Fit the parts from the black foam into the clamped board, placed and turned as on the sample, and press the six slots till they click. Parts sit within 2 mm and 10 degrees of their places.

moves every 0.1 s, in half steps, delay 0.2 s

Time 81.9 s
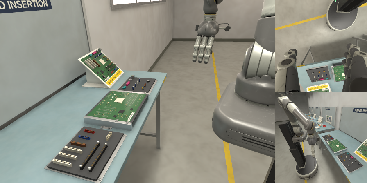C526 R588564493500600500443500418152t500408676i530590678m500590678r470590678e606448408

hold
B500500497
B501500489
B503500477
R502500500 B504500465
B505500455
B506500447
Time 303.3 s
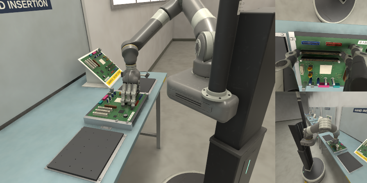C526 R486621489501600499469499405131t500420676i530599675m500574678r470598675e563494514

R500510500
R500506500
R500504500
R500500500
hold
R500500500
hold
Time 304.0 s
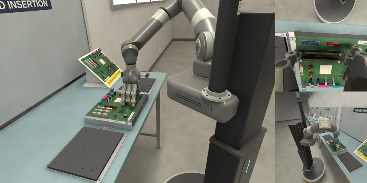C526 R486620489501600499469499405131t500420676i530597676m500574678r470594676e562494513

hold
Rt500522503i500499500m500466501
Rt500507502m500489502
Rt500499500i500501500m500501500
Rt500498500i500501500m500502500
Rt500497500m500503500
Rt500496500m500503500
Rt500495500i500513492m500507500r500513493
Rt500498500i500520487r500517491
Ri500520487r500521488
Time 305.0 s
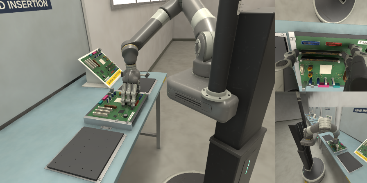C526 R486620489501600499469499405139t500416675i530597676m500578678r470594676e563494513

Ri500515489r500515491
R500498500i500510492r500512492
R500490500r500509493
R500478500e512494498
R502462498r500503497
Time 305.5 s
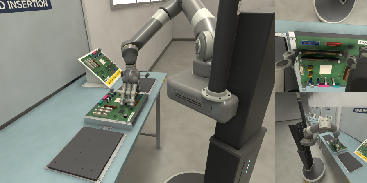C526 R486620489501600499469499405148t500414675i530621660m500585678r470619662e563494513

R504446499i500501499
R509422493r500501499
R514402488r500504497e546444465
R525394482500500500500e557442459
R536398475r500502498e564444454
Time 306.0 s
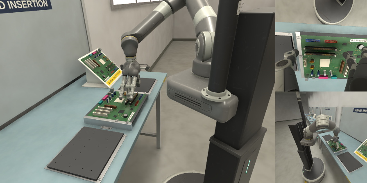C526 R487607489501600499469499405147t500414676i530624657m500584678r470622660e568486509

R546420467500500500500e564454456
R548448463e557468463
R537478472e538484478
R523498481500502500500e518496491
R509504493
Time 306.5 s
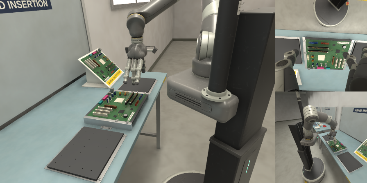C526 R497583481500600500469500405147t500414676i530624657m500584678r470625657e586473497

R502502498
hold
hold
hold
hold
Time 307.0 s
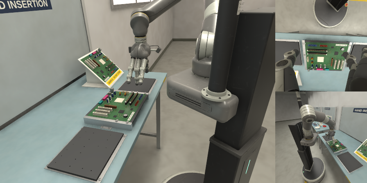C526 R500583479499600500468500405147t500414676i530624657m500584678r470625657e588472496

hold
hold
hold
hold
hold
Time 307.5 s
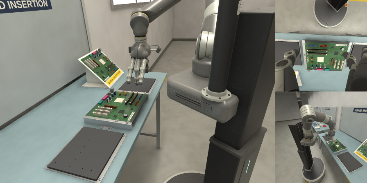C526 R500583479500600500468500405147t500414676i530624657m500584678r470625657e588472496

done
